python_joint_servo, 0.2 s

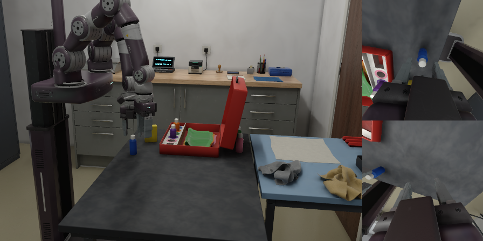R joints 19 39 6 117 1 18 -54, 394 -306 170, -1 1 -100, 56 -83 -1, 61. L joints -52 48 17 97 -1 17 -38, 302 -125 101, 1 0 -100, -100 2 -1, 54. Torso joints 808. Base. Camera 668 -1562 586, -10 96 -28, 99 11 1
right.servo_j([0.336, 0.682, 0.109, 2.037, 0.009, 0.320, -0.937])
right.gripper.move(0.061)
left.servo_j([-0.916, 0.839, 0.297, 1.695, -0.010, 0.303, -0.661])
left.gripper.move(0.054)
torso.move(0.808)
base.move(0.000, 0.000, 0.000)

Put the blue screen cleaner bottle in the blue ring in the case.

left.servo_j([-0.915, 0.892, 0.308, 1.658, -0.010, 0.276, -0.663])
left.gripper.move(0.051)
